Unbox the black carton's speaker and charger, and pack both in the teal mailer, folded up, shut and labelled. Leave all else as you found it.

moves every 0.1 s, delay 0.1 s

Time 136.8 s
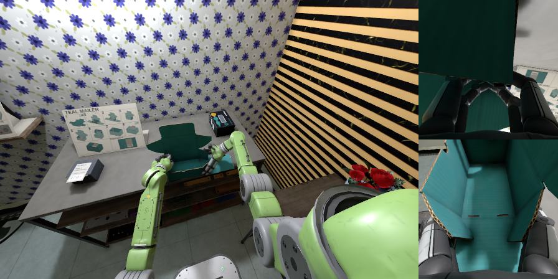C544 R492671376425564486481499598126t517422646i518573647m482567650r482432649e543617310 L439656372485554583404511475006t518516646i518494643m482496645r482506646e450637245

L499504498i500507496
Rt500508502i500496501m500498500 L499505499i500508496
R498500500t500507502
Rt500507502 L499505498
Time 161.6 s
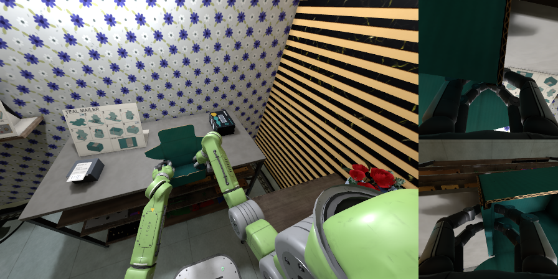C544 R491665369476595521406483472017t519483644i518516643m482516644r482486643e533627288 L443656360478554581406512467005t518514645i518493643m482496646r482506646e451637235

R506506503i500480490m500477489r500515494
hold
hold
R502505501500501496500t500505499i500489496m500487496r500507498
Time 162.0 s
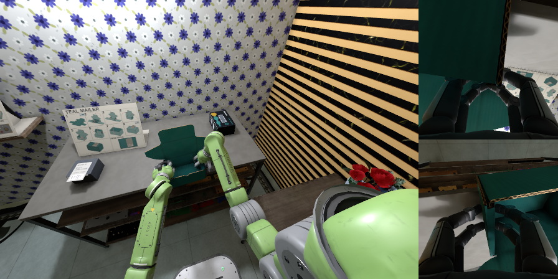C544 R491665369473594520406479472017t518484643i518517644m482517644r482488643e534627288 L443656360479554581406512467005t518514645i518493643m482496646r482506646e452637234

R500504501501501493500t500499500i500499500m500499500r500500501
R497503500501500491500i500501500m500501500r500499500
R496502500501500490500t500499499i500501500m500502500r500499499
R494501499502500490500t500498500i500502500m500502500r500499499
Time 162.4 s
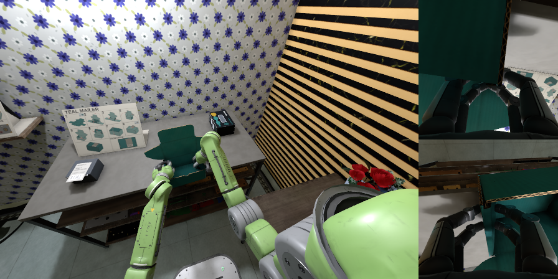C544 R490665369481596522405488472020t518482644i518518644m482518644r482485644e532627288 L442656360478554581406512467005t518514645i518493643m482496646r482506646e451637234

R493500499502501491500
R495500500
R497500501500500498500
Rt500503499r500505498
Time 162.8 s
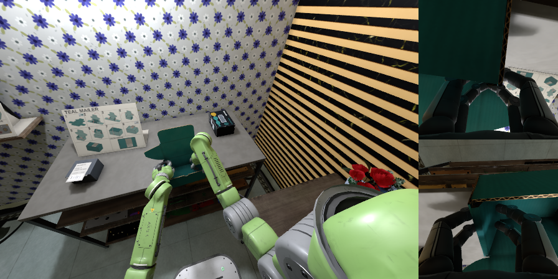C544 R489664368493597525404500473026t518478644i518521644m482520644r482480644e528626288 L442656360478554581406512467005t518514645i518493643m482496646r482506646e451637234

Rr500506498
R498502501t500504498r500507497
R497510501499500497500r500508497
R496518501498500494500t500497502i500505502m500502502r500498502
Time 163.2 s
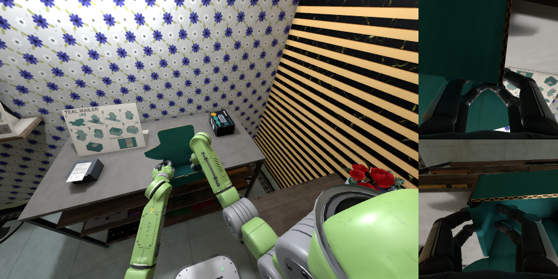C544 R489665368494597525404501472026t518478644i518521644m482520644r482480644e528626288 L442656360478554581406512467005t518514645i518493643m482496646r482506646e451637234

R496521500498500493500t500495503m500500502r500495503
R497518501498500495500t500495502m500499502r500495502
R500511501499500497500t500504499i500494499m500495499r500506499
R503504502t500514495i500479493m500481492r500521493
